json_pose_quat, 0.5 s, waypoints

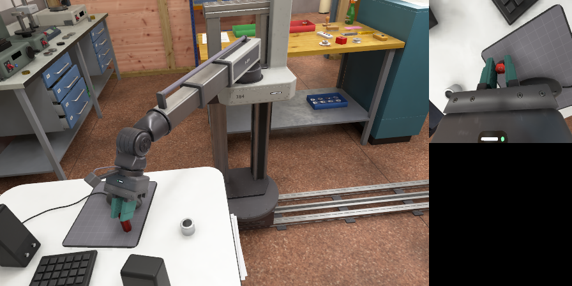R 749 -449 65, 49 -28 -83, -50 -87 0, 18. Camera 1251 -235 602, -82 5 -57, 10 99 -6
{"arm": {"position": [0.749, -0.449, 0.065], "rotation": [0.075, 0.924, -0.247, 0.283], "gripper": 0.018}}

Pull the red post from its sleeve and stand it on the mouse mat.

{"arm": {"gripper": 0.056}}
